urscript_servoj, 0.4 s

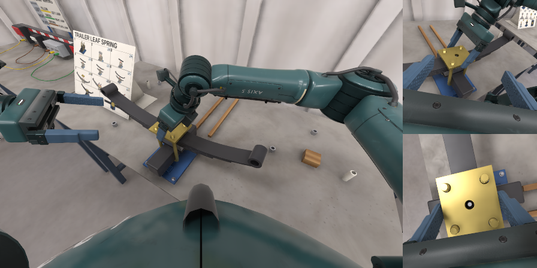R joints 86 14 -85 101 -106 71 30, 439 91 146, 23 39 -89, 85 -53 -1, 86. L joints 6 43 25 126 -69 85 -33, 362 231 258, 30 -89 -34, -94 -33 4, 110. Torso joints 406. Base. Head 0 48. Camera 108 0 482, 67 0 -74, 0 -100 0
servoj([1.4976, 0.2509, -1.4896, 1.7711, -1.8502, 1.2350, 0.5293]) # right
rq_move(56) # right
servoj([0.1055, 0.7454, 0.4440, 2.2040, -1.2016, 1.4915, -0.5699]) # left
rq_move(0) # left
set_torso([0.406])
set_base([0.000, 0.000, 0.0000])
set_head([-0.0015, 0.8386])

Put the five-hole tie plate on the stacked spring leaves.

servoj([1.4849, 0.2544, -1.4997, 1.7746, -1.8667, 1.2225, 0.5319]) # right
rq_move(79) # right
servoj([0.1044, 0.7450, 0.4453, 2.2050, -1.2013, 1.4918, -0.5700]) # left
set_base([0.000, 0.000, -0.0002])
set_head([-0.0017, 0.8363])
